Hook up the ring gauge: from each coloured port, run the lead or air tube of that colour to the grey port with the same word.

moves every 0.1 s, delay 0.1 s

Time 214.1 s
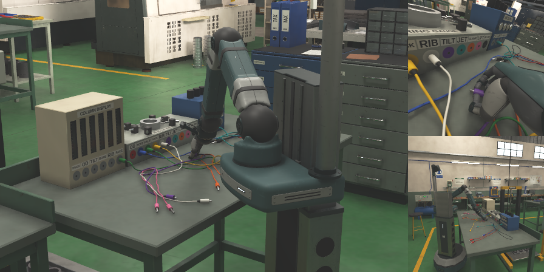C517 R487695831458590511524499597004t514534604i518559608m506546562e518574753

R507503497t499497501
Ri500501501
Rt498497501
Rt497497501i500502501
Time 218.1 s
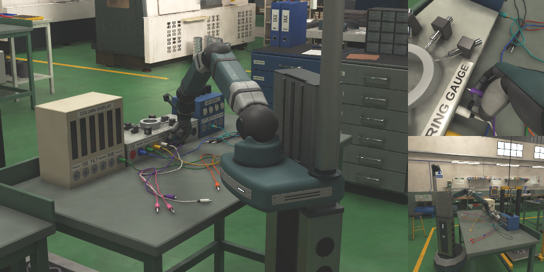C517 R469687845444582487557550565001t516535606i519556608m507545562e511587758

Rt502512493i502487493m500500501
Rt503514491i503485491
R499500501500500500500t503516489i503483489
R498499500t503519488i502481487
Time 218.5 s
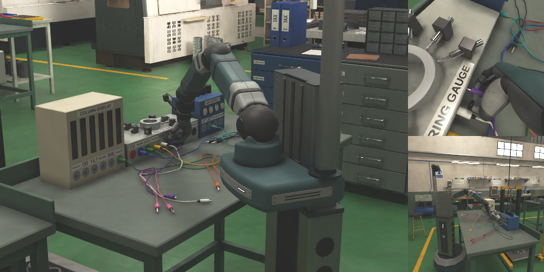C517 R469687846444582487557550565001t516535606i520556608m507545562e511588759

Rt504521486i504479486
Rt505523484i505478484
hold
R499500501499500500500t505522484
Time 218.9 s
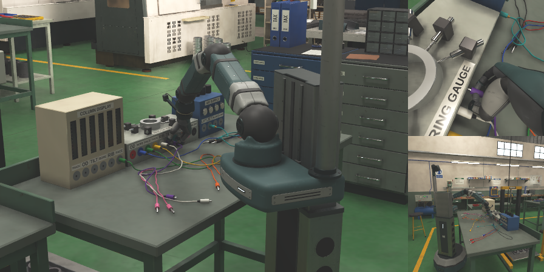C517 R469687846444582487557550565000t516536605i519556608m507545562e511588759

R498500502496501499500
R496499503494503499500
R495499504493503498500
R495499504493503498500
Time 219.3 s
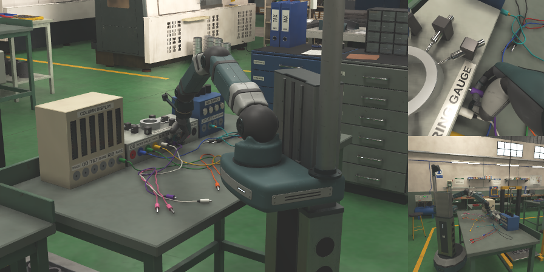C517 R469687846444581484559553561000t515536605i519556608m507545562e510590760

hold
hold
hold
R496500502499500500500
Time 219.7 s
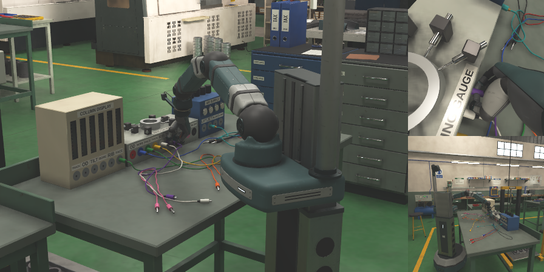C517 R468687846445581480562555556000t514536605i519556608m507545562e509594761

R496500503497502499500
R495500503496504499500
R494500503495505499500
R493500503495504499500
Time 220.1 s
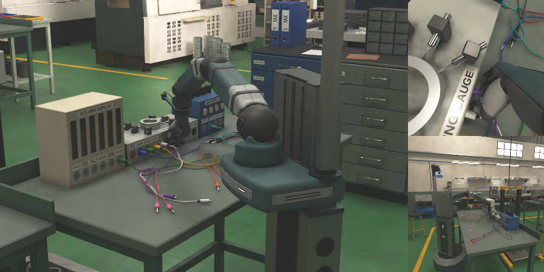C517 R468687846445581479564557552000t513537605i519556608m507545562e509597762

hold
Rt508521486i505477483
R495500503500500500500
hold
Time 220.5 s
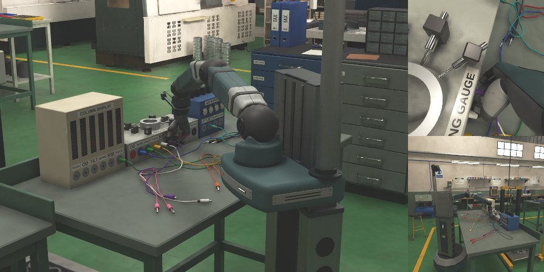C517 R468687846445580478567558546000t512537605i519556608m507545562e508600763

hold
R493500503498501499500
R492500504495504499500
R492500504495505498500
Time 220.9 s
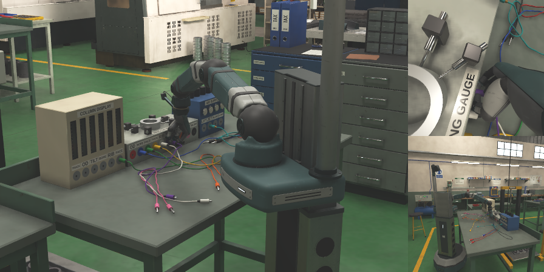C517 R468687846445580478568559544000t512537605i519556608m507545562e508602763

R492500504495504498500
R492500503497502499500
hold
hold
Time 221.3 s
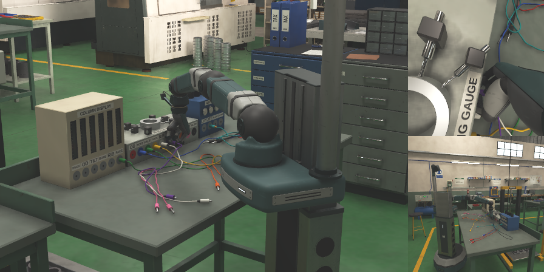C517 R467687847445580476572560535000t509538604i519556607m507545562e507611765

hold
hold
R494499502503497501500
R496499500506495502500
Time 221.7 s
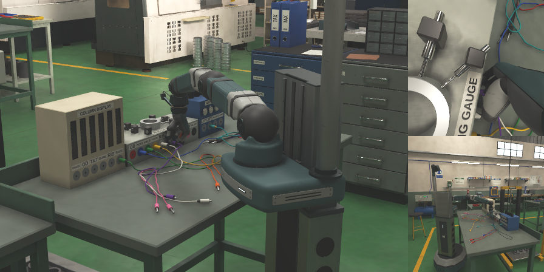C517 R467687847445580476572560535000t509538604i519556607m507545562e507611765

R498499498508494503500
R499499497509493503500
R498499498509492502500
R498499499509491502500
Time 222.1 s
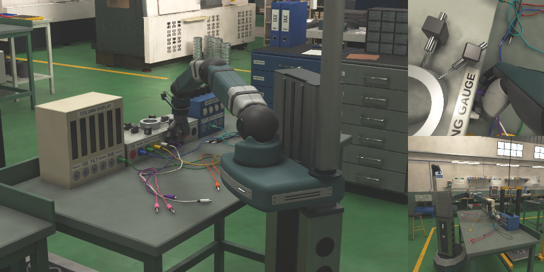C517 R467687846444580481567558547000t511537604i519556607m507545562e509598762

R498499500509490501500
R498499500509490501500
R498499500510490500500
R498499500510490500500
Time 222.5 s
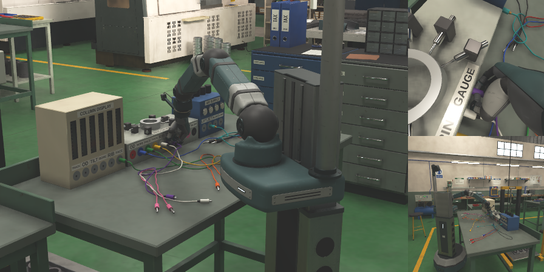C517 R467687846444581484559552562000t513537604i519557608m507545562e510591760

R498498500508491500500
R498498500507492499500
Rt504520487i505476482
R497498500502498500500
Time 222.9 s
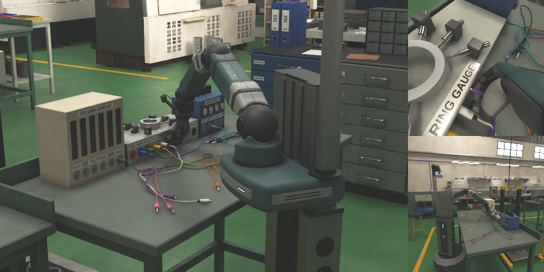C517 R468687846446583486550544574000t515537604i519557608m507545562e510587758

hold
hold
R498498499502498500500
R498497499502497500500
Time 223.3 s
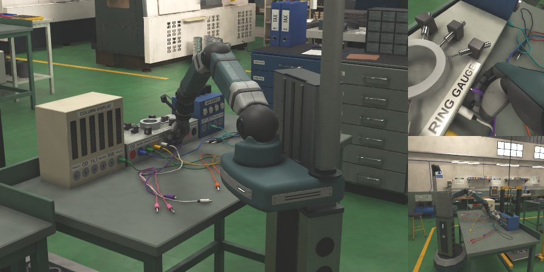C517 R468687846446583487549543575000t515537604i519557608m507545562e510586758

R497497499
R496497500t503520487i506476480
R495497500
R494497501
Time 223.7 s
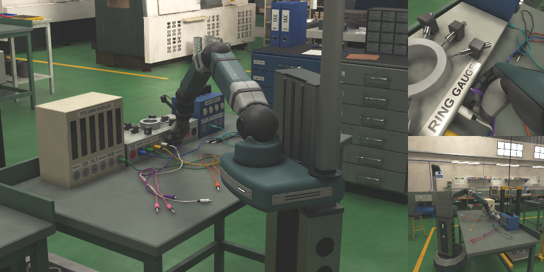C517 R468687846447584487548543576000t514537604i518557609m507545562e510586758

R494497501
hold
R494498500
Rt504519488i506475480
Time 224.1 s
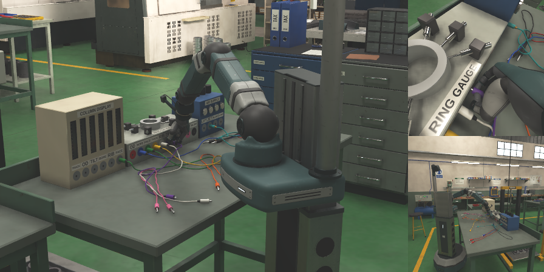C517 R467687847446583487548543576000t514537604i518557608m507545562e510586758

Rt507520487i506476482
R493497501499501500500
R492497502497503500500
R491497503497503500500
R491496504498501500500
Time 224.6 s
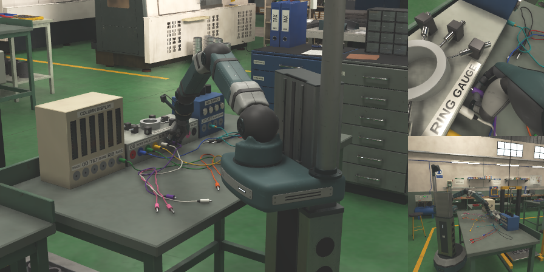C517 R467687846446583486551545573000t515537604i518557608m507545562e510587758

R494498503499500500500
R495499503
R494499502501499500500
R493498501
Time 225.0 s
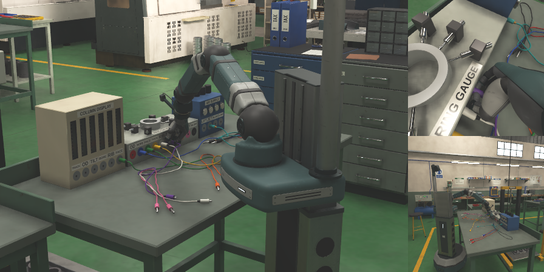C517 R466687847445582486553547571000t515537604i518557608m507545562e510589759

hold
R494498502
hold
hold
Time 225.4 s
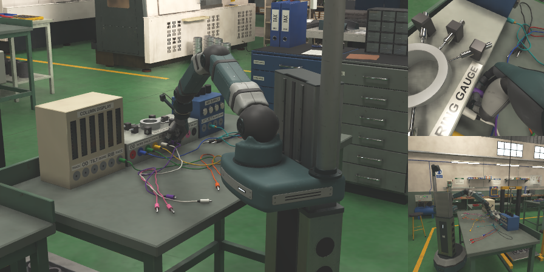C517 R466687847445582486553547571000t515537604i518557608m507545562e510589759

R492499503
R491499504
R491499505
hold
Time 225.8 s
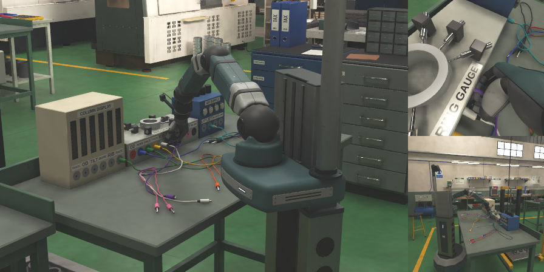C517 R466687847445582486553547571000t515537604i518557608m507545562e509589759

hold
R496499502t504516491i504481487
R500499500t502506498i502492497
R500500500t500499500i500501500
R500500499t499497500i499502500
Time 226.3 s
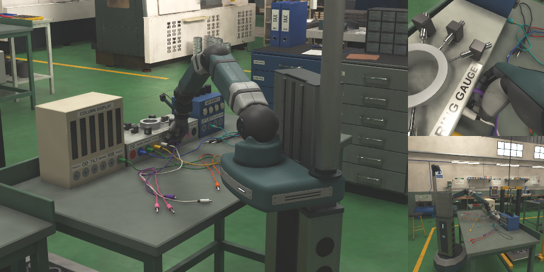C517 R467687847445582486553547571000t515537604i519558609m507545562e510588759

R504500496t499495500i499504499
R511500493500500499500t501494501i499504498m500499505
R515499491t502496502i499504499m500498507
R514500491t503499502i500502500m500499508
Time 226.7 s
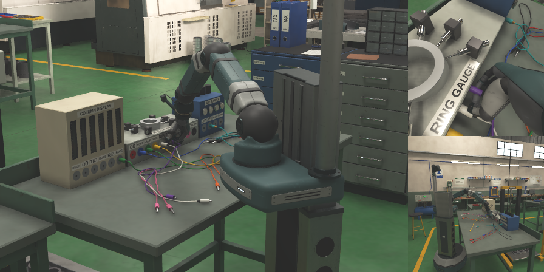C517 R469687845446583486552546572007t515532605i518562608m507545563e511586758

R509500495i500499500m500500506
R503500498i500499500m500500505
hold
hold
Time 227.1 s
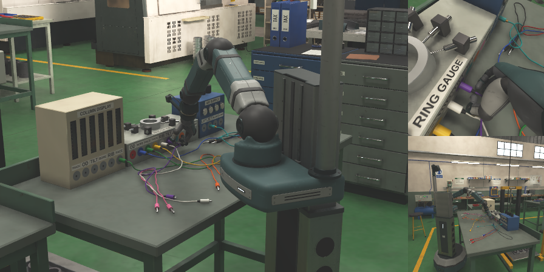C517 R473687843446583486553546571008t517530606i518563608m507544572e513583757

Rt500505500i500495500
Rt500504500i501495500
Rt500504500i501495500
Ri500496500
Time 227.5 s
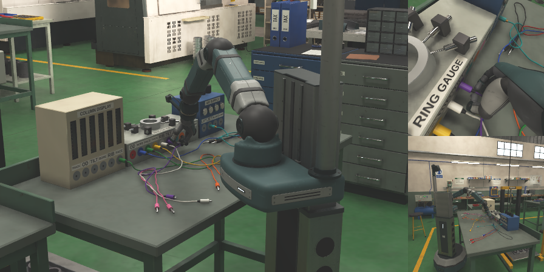C517 R473687843446583486553546571002t517534607i518559608m507543574e513583757

Ri500497500
Rt500502500
Rt500502500
Rt500500499i500498499
Rt501504497i501494497m500500498
Rt501508495i502490495m500500497
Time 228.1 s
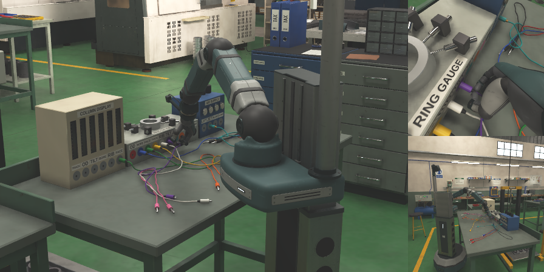C517 R473687843446583486553546571000t517537607i519556608m507543574e513583757

Rt501507496m500500497
R498500502t501506497i501493497m500500497
R495500503t501505498i501495498m500500497
R493500504t501504499i501496499m500500497
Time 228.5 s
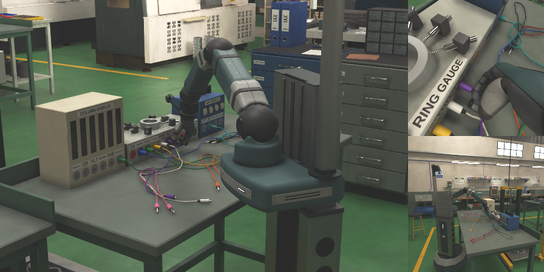C517 R473687843446583486553546571000t518538605i519553607m507543570e512583757

R492500505t501503499i501497499m500500497
R493500504500500500500t501502500i500497499m500500497
R492500504t501501500i500498499m500501498
Rm500501500
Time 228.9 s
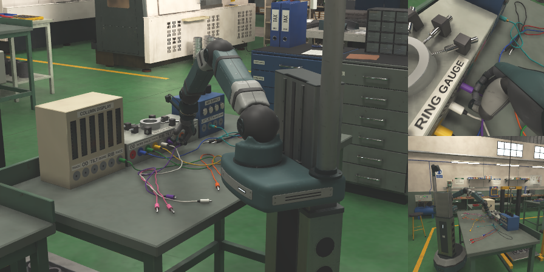C517 R472687843446583486553547571000t516537605i519553607m507544567e512584757

Ri500498500m500500502
hold
R496500503t501498501i500501501m499500502
R499499501t501493502i499507501m499500502
R500500500t501491501i499511501m500500502
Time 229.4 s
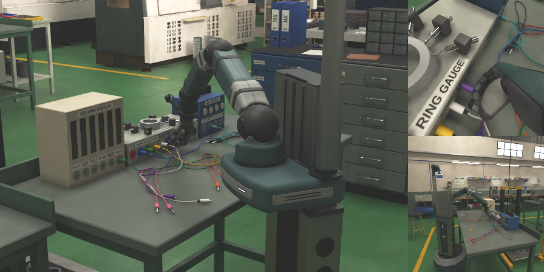C517 R472687843446583486553547571000t517537606i519555607m507544568e512584757

R502500500t500492500i498511500m500500502
R503500500499500500500i499507500m500500502
Ri500503500m500500505
R501500500
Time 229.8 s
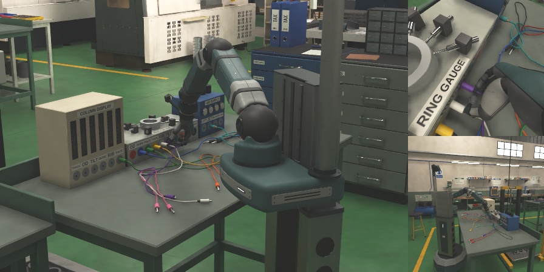C517 R472687843446583486553546571012t517528606i517566608m506544570e512583757

R501500500500500500500
R500500500
hold
R503495499
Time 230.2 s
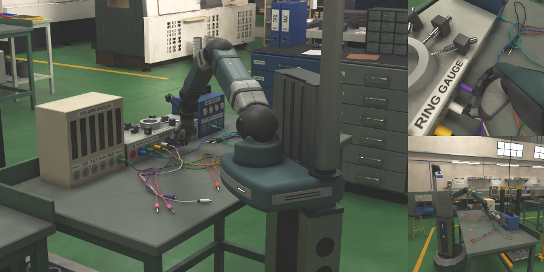C517 R472687843446583486553547571013t517527606i518567608m506544574e512583757

R511487500
R518479497500500499500
R524473492500500499500
R525472488500500499500
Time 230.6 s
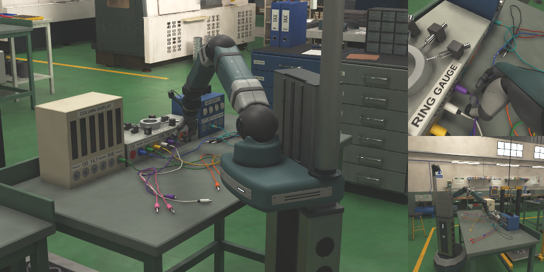C517 R477682843447583486554546571013t517527606i518567608m506544574e515579755

R522476486
R515484490500500499500
R506492496
hold
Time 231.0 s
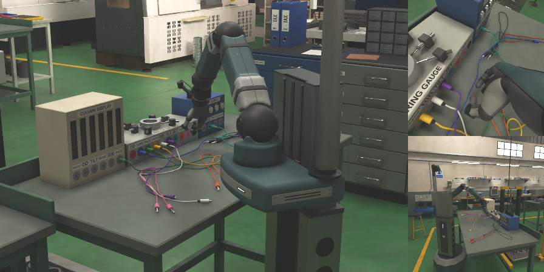C517 R486672838448584487555545571013t517527606i518567608m506544574e520569749

hold
hold
Rt500499501i499501502
Rt501493509i498508511
Rt501479517i497523517
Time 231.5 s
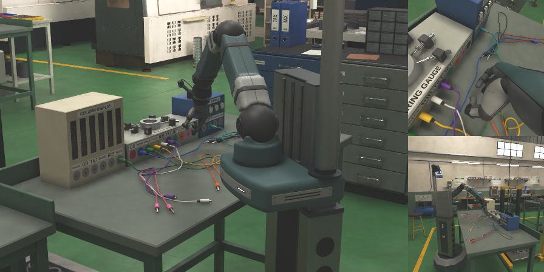C517 R486671838448584487554545571013t517527606i518567608m506544574e520568749

Rt501470516i499531513
Rt498469508i500525505
Ri501515499
Rt497490498
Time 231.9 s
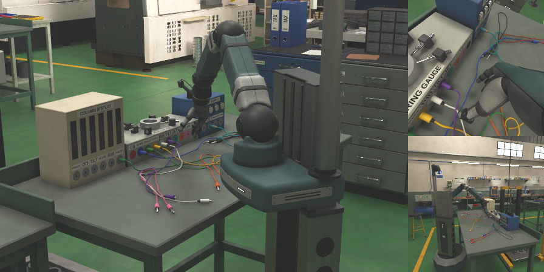C517 R486671838448584487554545571059t518498625i515599625m506544574e520568749

Ri500503499
hold
hold
R490500488501495499500t500510501i500494501
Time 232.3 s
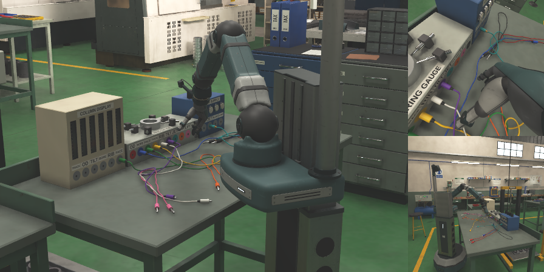C517 R486671838448584487554545571071t515488623i515605624m506544574e520568749

R478500475502491499500t500517502i500489502
R470500464503488499500t500516501i500487501
R468500459503486499500t500512500i500487500
R468500456503485499500t500511500i500489500
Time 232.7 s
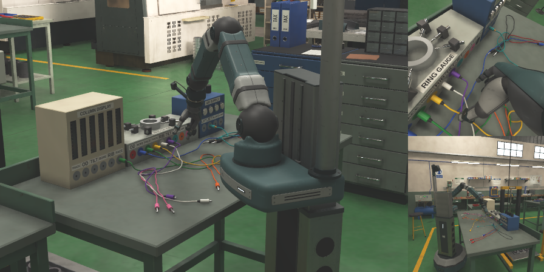C517 R478671828451585483546542578052t515502625i515595626m506544575e517564744

R468500454503485499500t500513500i500488500
R470500452503485499500t500513500i500488500
R472500451503484499500t500510500i500488500
R474500450503484499500t500508500i500488500
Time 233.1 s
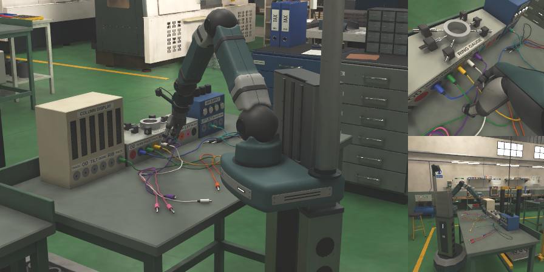C517 R466672809457587477528537588030t515517625i515580625m506544575e513557735

R476500449503484499500t500508500i500489500
R478500448504484499500t500503499i500495499m500500499
R481500447504484499500t502519495i503481494m500500497
R484500445504483499500t500504499i500495499m499500500
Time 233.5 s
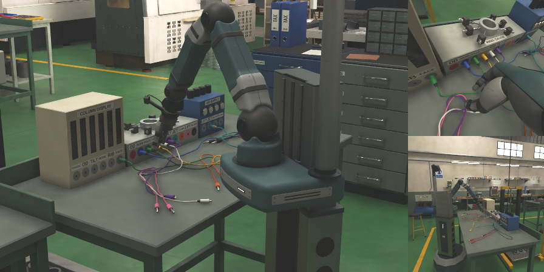C517 R456672787464589473507532595015t515526624i515567625m506544574e510552725

R486500445504483499500t501516495i502484495m500500499
R489500445504483500500t499494502i498508503m500500502
R492500444504483500500t500505499i500497499m500500499
R495500443505482500500t499491503i498511503m500500501
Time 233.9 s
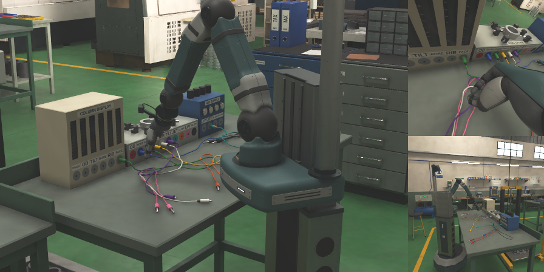C517 R452672764473592471483525595000t516538621i517554622m506544573e510547714

R498500444505482500500
R500501451504484500500
R501501461503488500500
R500500478501493500500
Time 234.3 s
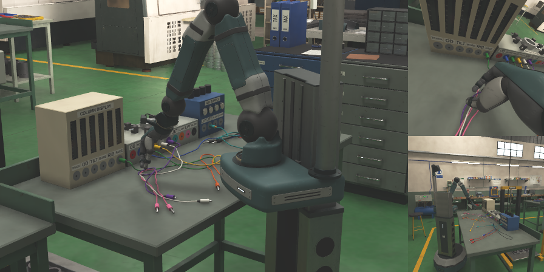C517 R452672742480594472459518589009t515530624i515564625m506544574e513543705

R499500491
hold
R499500499
hold
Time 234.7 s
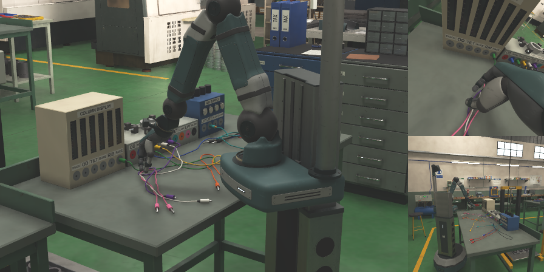C517 R452672736482594472453517587010t515529624i515564625m506544574e514542702

hold
B498500498
B492500492
B482500482
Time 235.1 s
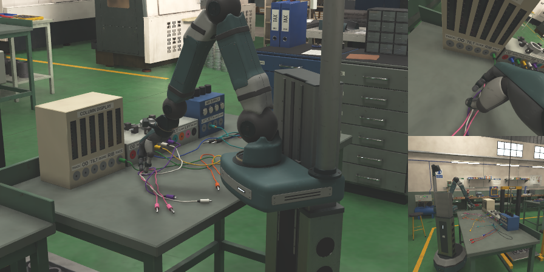C517 R452672736482594472454517587010t515529624i515564625m506544574e514542702

B473501472
R502499501 B464501462
R501500501 B456502455
B449502449
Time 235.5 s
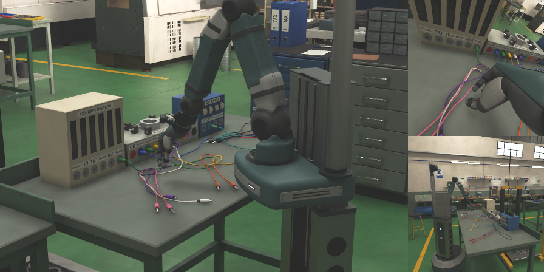C517 R469672750480594474462517591010t515529624i515564625m506544574e525542709

B443503443
B439504438
R501499500500500500500 B435504433
B432504433
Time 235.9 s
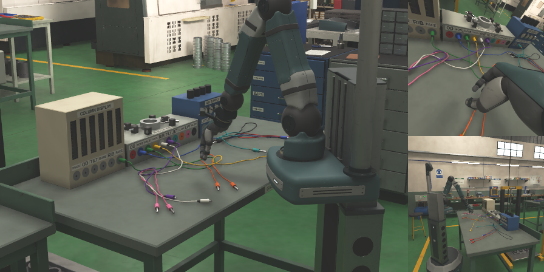C517 R505672771475594478479517596010t515529624i515565625m506544574e552542720

B431504431
R500500500 B430505429
B432505431
B434504435
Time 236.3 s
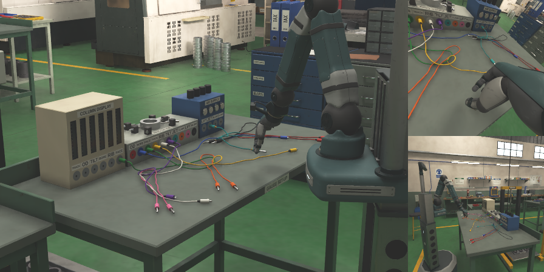C517 R553672787471594484500517599010t515529624i515565625m506544574e586542728

B439504440
B444504443
B450503450
B456502459
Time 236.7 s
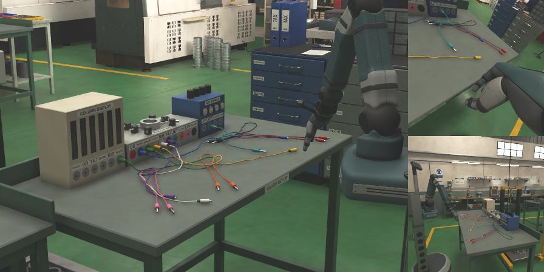C517 R595672793468594489518517597010t515529624i515565625m506544574e619542728

R499500499 B464502466
B473501473
B482501483
B492501491
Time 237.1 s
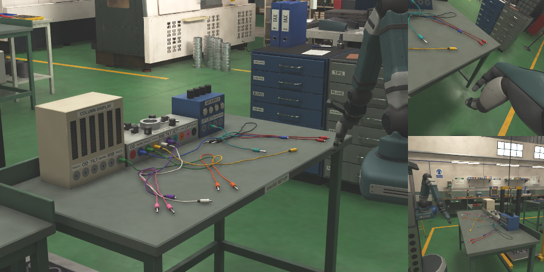C517 R618672792467594492527517595010t515529624i515565625m506544574e638542725

R499500500 B502501492
B513501484
B525500468
R500501501 B537499452
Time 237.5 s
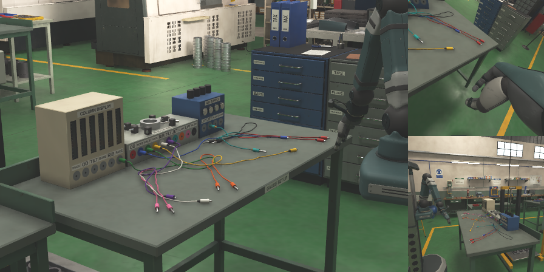C517 R619672794467594493529517594010t515529624i515565625m506544574e638542725

B546498441
B554497433
R500500501 B560496426
B564495423
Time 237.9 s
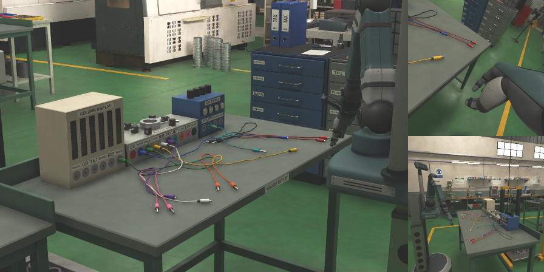C517 R619672809467594499545517588010t515529624i515565625m506544574e627542737

B566495421
B565495422
R501500500 B562495426
B558495432
